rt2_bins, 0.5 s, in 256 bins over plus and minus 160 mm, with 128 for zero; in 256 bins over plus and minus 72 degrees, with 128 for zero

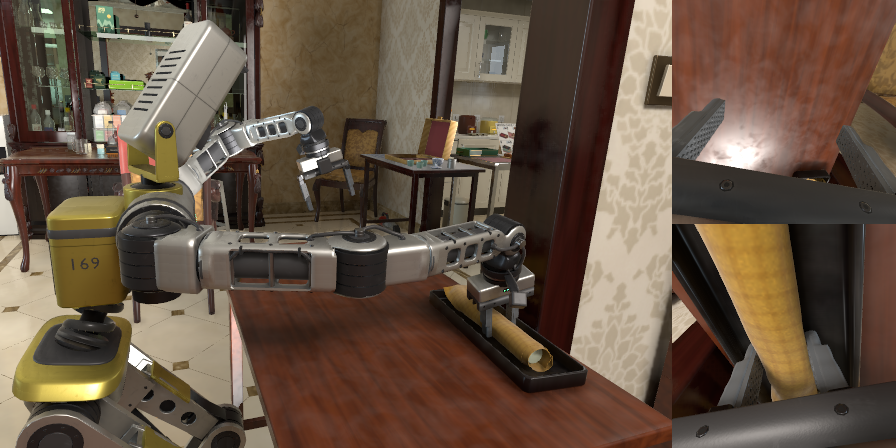R 666 -230 29, 25 19 -95, -97 8 -24, 40. L 458 229 193, 31 0 -95, 95 0 31, 108. Base. Camera 103 -914 440, 30 92 -26, 95 -30 4

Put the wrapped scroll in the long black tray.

0 127 128 127 128 129 128 128 128 128 128 128 128 128 5 128 128 128
